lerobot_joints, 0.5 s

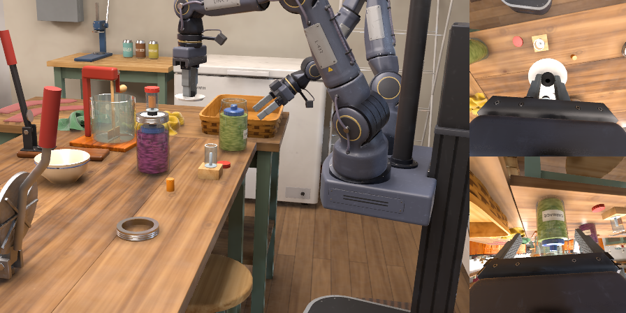R joints -15 16 -16 136 -35 -18 3, 452 -137 128, 67 36 -65, -47 88 0, 110. L joints -18 29 -15 73 -13 81 7, 523 224 247, 0 1 -100, 0 100 1, 26. Torso joints 453. Base. Camera -172 1570 530, 37 -88 -29, -92 -39 3
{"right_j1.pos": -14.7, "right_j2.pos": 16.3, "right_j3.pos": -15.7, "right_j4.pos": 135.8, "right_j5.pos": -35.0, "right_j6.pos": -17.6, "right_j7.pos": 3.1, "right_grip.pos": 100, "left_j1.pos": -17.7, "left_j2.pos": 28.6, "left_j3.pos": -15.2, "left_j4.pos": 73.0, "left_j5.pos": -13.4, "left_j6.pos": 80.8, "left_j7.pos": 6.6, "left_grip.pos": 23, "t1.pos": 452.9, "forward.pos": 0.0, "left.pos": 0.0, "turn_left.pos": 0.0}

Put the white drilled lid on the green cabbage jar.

{"right_j1.pos": -1.3, "right_j2.pos": 35.4, "right_j3.pos": -17.4, "right_j4.pos": 138.6, "right_j5.pos": -43.5, "right_j6.pos": -55.8, "right_j7.pos": -5.6, "right_grip.pos": 100, "left_j1.pos": -27.5, "left_j2.pos": 35.2, "left_j3.pos": -10.3, "left_j4.pos": 70.1, "left_j5.pos": -13.1, "left_j6.pos": 82.0, "left_j7.pos": 12.7, "left_grip.pos": 19, "t1.pos": 453.0, "forward.pos": -0.1, "left.pos": 0.0, "turn_left.pos": 0.0}
